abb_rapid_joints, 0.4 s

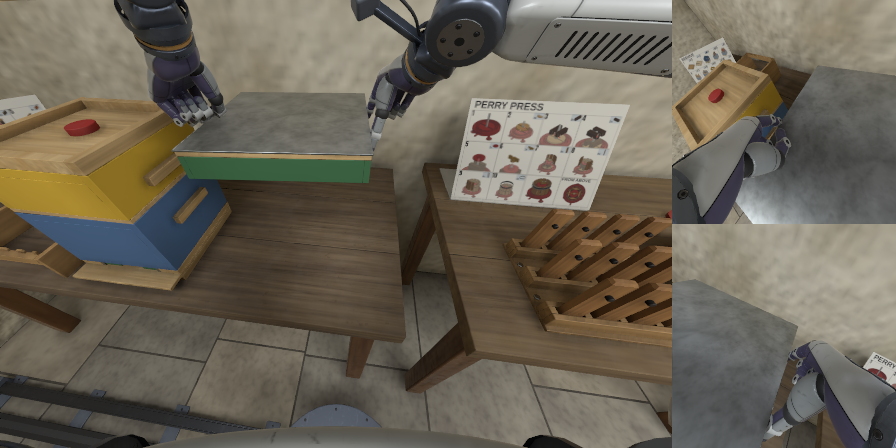R joints 132 37 -106 107 86 -62 82, 563 -65 341, 12 29 -95, 99 -5 11, 73, tips 16 -14 123, 17 104 124, 6 43 74, -10 40 66, -22 39 60. L joints 146 39 -119 103 103 -89 111, 524 197 354, 7 -28 -96, -60 -78 18, 0, tips 33 -78 94, 31 -114 119, 5 -40 64, -10 -37 59, -22 -38 54. Torso joints 569. Base. Head 0 46. Camera 132 0 522, 70 0 -72, 0 -100 0
T_ROB_R: MoveAbsJ [131.8,37.1,-106.1,106.6,86.3,-62.4,82.3], vmax, fine, tool0;
T_ROB_R: g_MoveTo 72.7;
T_ROB_R: Set_thumb [16.2,-13.8,122.5];
T_ROB_R: Set_index [16.7,104.3,124.3];
T_ROB_R: Set_middle [6.5,43.5,74.2];
T_ROB_R: Set_ring [-10.2,40.1,65.7];
T_ROB_R: Set_little [-21.7,38.7,59.8];
T_ROB_L: MoveAbsJ [146.2,39.0,-119.3,103.0,103.1,-88.6,111.1], vmax, fine, tool0;
T_ROB_L: g_MoveTo 0.0;
T_ROB_L: Set_thumb [33.0,-78.3,94.3];
T_ROB_L: Set_index [31.2,-113.6,119.4];
T_ROB_L: Set_middle [5.2,-40.1,64.0];
T_ROB_L: Set_ring [-10.1,-37.1,59.1];
T_ROB_L: Set_little [-22.1,-37.6,54.4];
Set_torso [568.9];
Set_base [0.0,0.0,0.0];
Set_head [0.1,45.9];

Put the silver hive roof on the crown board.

T_ROB_R: MoveAbsJ [138.9,39.0,-100.6,109.2,95.2,-68.9,80.6], vmax, fine, tool0;
T_ROB_R: g_MoveTo 69.3;
T_ROB_R: Set_thumb [39.0,-9.1,122.6];
T_ROB_R: Set_index [25.2,107.2,123.3];
T_ROB_R: Set_ring [-10.2,40.2,65.8];
T_ROB_R: Set_little [-21.4,38.7,59.8];
T_ROB_L: MoveAbsJ [154.2,39.9,-114.1,105.6,110.8,-96.2,111.2], vmax, fine, tool0;
T_ROB_L: Set_thumb [32.6,-78.5,94.7];
T_ROB_L: Set_index [34.7,-77.9,126.1];
T_ROB_L: Set_middle [5.1,-39.5,64.8];
T_ROB_L: Set_ring [-10.2,-37.3,58.9];
T_ROB_L: Set_little [-21.9,-37.5,54.3];
Set_base [0.0,0.1,0.0];
